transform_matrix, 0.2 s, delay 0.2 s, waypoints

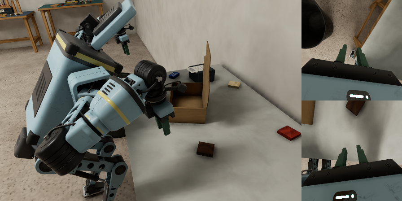R 226 -523 942, 17 1 -98, 0 -100 -1, 30. L 427 290 944, 17 -1 -99, -1 -100 0, 30. Base. Camera -55 -1029 1396, 37 78 -51, 88 -47 -7
right matrix: 0.985 -0.003 0.174 0.226 -0.004 -1.000 0.008 -0.523 0.174 -0.009 -0.985 0.942; gripper: 0.030
left matrix: 0.986 -0.013 0.169 0.427 -0.012 -1.000 -0.006 0.290 0.169 0.004 -0.986 0.944; gripper: 0.030
base: 0.000 0.000 0.000

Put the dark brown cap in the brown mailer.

right matrix: 0.984 -0.003 0.175 0.226 -0.004 -1.000 0.007 -0.523 0.175 -0.008 -0.984 0.942
left matrix: 0.986 -0.012 0.168 0.427 -0.011 -1.000 -0.006 0.290 0.168 0.004 -0.986 0.943
base: 0.017 -0.022 0.127
